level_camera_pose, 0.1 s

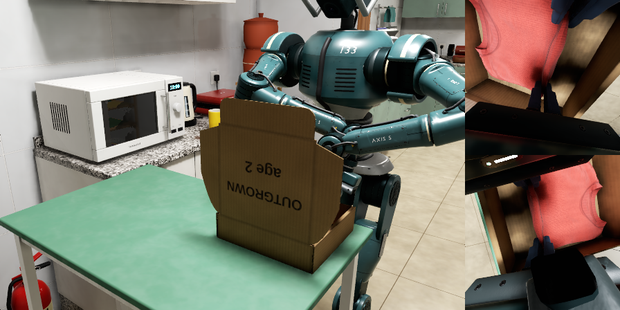R 232 471 955, -36 93 -9, -78 -25 57, 7. L 164 471 866, -30 95 -1, 78 24 -58, 7. Base. Camera 528, 0 32 95, 100 0 0
R558618489464593491422475557007 L541618467470595499578524442007 B500500500

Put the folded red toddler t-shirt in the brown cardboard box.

R560620487464593492422474557006 L543620465469595500577525442006
